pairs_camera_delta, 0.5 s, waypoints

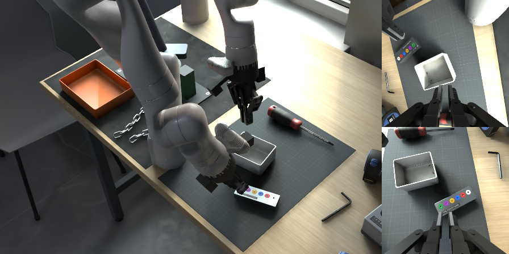R 104 130 1147, 41 43 81, 61 53 -59, 11. L 140 -33 1255, 13 86 49, -46 -38 80, 11. Camera 981, -8 -70 -71

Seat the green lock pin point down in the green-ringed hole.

R: position x=-55 y=+1 z=-19 rotation rx=+13.9 ry=+32.3 rz=+0.3 | L: position x=+40 y=+56 z=-26 rotation rx=+16.9 ry=+17.1 rz=+16.3
